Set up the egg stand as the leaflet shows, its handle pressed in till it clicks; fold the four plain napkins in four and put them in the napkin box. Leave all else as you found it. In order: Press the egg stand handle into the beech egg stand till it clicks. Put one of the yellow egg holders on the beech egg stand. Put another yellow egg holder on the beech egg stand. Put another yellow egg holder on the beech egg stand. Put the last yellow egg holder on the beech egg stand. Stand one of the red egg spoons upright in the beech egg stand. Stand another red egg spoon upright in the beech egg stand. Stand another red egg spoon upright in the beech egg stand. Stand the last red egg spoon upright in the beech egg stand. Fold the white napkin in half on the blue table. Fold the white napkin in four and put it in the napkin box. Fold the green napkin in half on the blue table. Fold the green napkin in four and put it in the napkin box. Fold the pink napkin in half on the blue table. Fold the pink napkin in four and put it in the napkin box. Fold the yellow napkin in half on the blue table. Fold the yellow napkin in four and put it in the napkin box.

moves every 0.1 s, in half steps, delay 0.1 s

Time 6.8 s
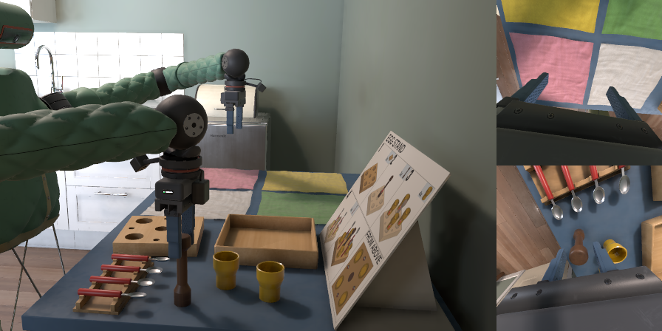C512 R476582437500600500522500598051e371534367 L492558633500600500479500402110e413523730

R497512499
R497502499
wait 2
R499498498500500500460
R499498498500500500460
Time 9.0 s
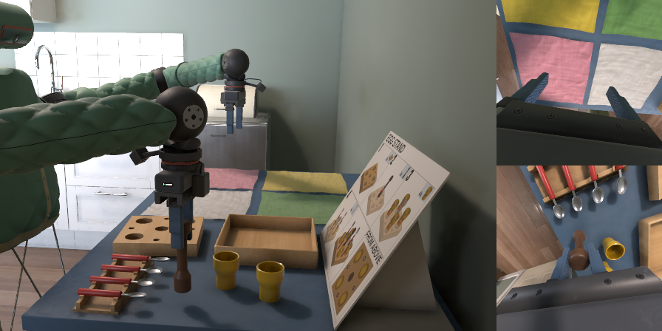C512 R476573437500600500522500598031e371531368 L492558633500600500479500402110e413523730

R482458551
R477478570
R472492582
R472496586
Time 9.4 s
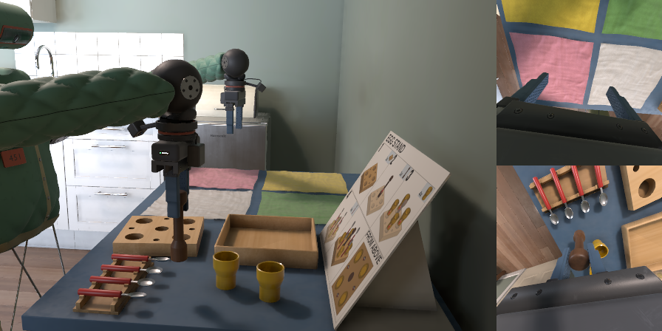C512 R471566452500600500522500598031e376527370 L492558633500600500479500402110e413523730

R470498587e544486522
R470498587e545482523
R470496587
R471496589
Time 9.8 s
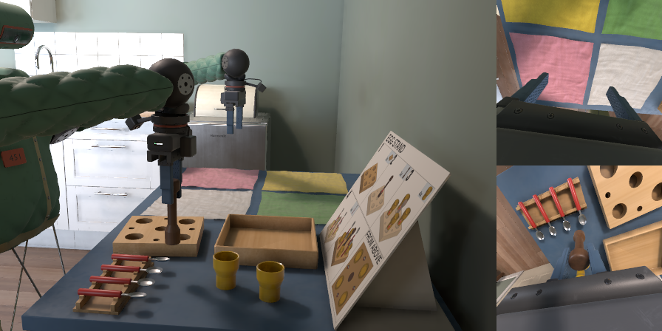C512 R465566471500600500522500598031e385524375 L492558634500600500479500402110e413523730

R472498586
R472498586e555486534
R470498587e557484537
R469496585e559486541
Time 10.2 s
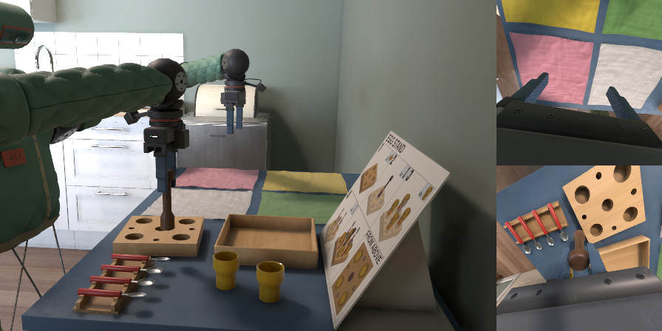C512 R461566487500600500522500598031e396520381 L492558633500600500479500402110e413523730

R470498587e562484546
R474502581
R478518560
R486534533
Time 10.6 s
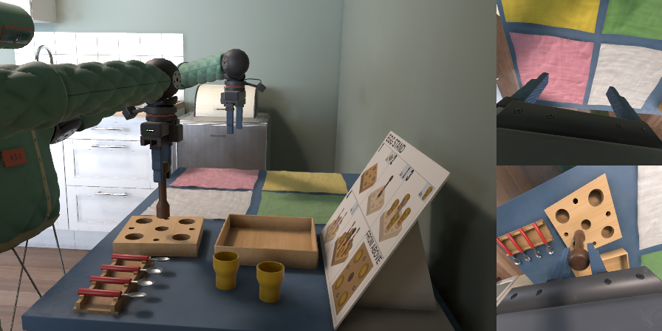C512 R455567505500600499522501598031e407517390 L492558634500600500479500402110e413523730

R494534510
R497524499
R496512497
hold
